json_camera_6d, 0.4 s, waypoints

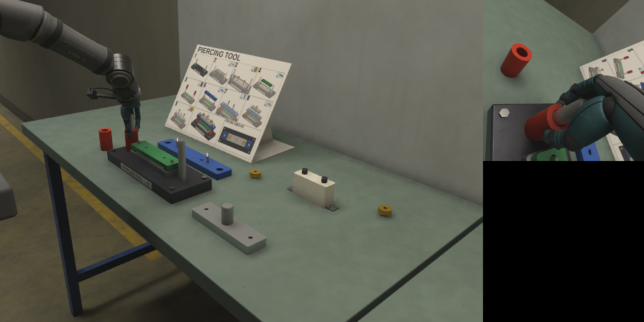R -304 -84 1213, -4 92 39, 7 -39 92, 29, tips 13 17 104, 20 59 105, 6 58 105. Base. Camera 500, 2 -92 -40
{"arm": {"position": [-0.304, -0.084, 1.213], "rotation": [-0.997, -0.068, 0.047, 0.070, -0.387, 0.919], "gripper": 0.029, "thumb": [0.013, 0.017, 0.104], "index": [0.020, 0.059, 0.105], "middle": [0.006, 0.058, 0.105]}, "base": [0.000, 0.000, 0.000]}

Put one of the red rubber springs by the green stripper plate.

{"arm": {"position": [-0.304, -0.088, 1.211], "rotation": [-0.997, -0.067, 0.047, 0.070, -0.386, 0.920], "gripper": 0.032, "thumb": [0.013, 0.016, 0.104], "index": [0.020, 0.062, 0.105], "middle": [0.005, 0.059, 0.105]}, "base": [0.000, 0.000, 0.000]}
